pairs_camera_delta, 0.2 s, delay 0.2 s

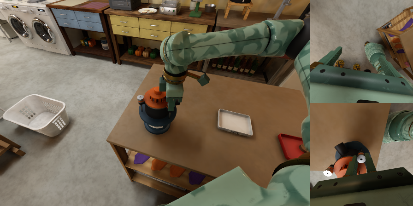R 59 5 494, 0 67 75, -4 74 -67, 23. L -508 76 221, 0 67 74, 92 -29 26, 110. Base. Head -23 48. Camera 573, 0 -67 -74

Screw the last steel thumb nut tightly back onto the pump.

R: position x=+0 y=-1 z=+0 rotation rx=+0.0 ry=+37.5 rz=+41.9 grip=-12 | L: position x=+0 y=+0 z=+0 | base forward=+0 left=+0 turn_left=+0.0
